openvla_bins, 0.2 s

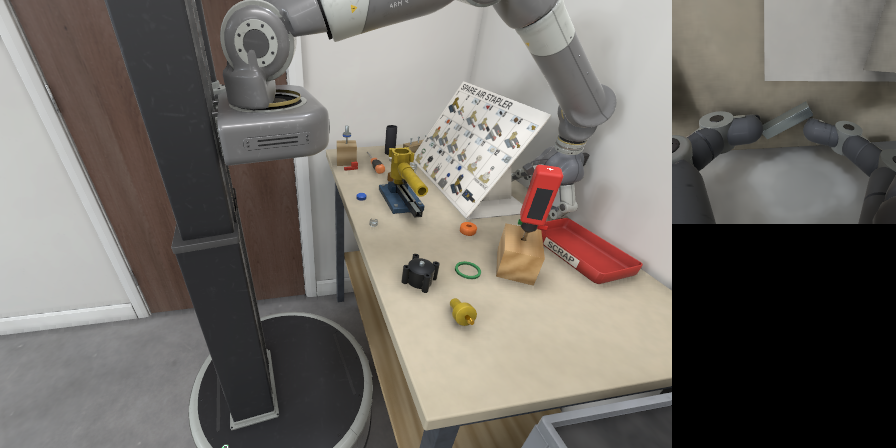R 570 -50 918, 7 74 66, -17 -65 74, 35, tips 0 -31 158, 30 125 157, 0 28 160, -30 125 157. Base. Camera 1295, -1 -84 -54

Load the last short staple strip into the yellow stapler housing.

128 128 128 128 128 128 45 128 128 128 128 128 128 128 126 128 128 128 128 128 128 128
